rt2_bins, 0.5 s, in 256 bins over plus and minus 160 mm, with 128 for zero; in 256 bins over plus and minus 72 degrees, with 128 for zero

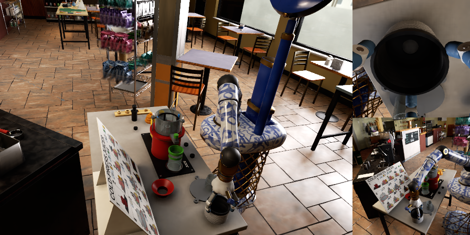R 358 475 75, 0 0 -100, 74 -67 0, 97, tips 0 -58 147, 48 28 146, -49 28 146. Base. Camera 834 1052 878, -34 -80 -50, -94 34 9

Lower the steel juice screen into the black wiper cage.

0 129 121 153 128 128 128 111 128 133 128 121 124 127 135 124 127 128 128 128
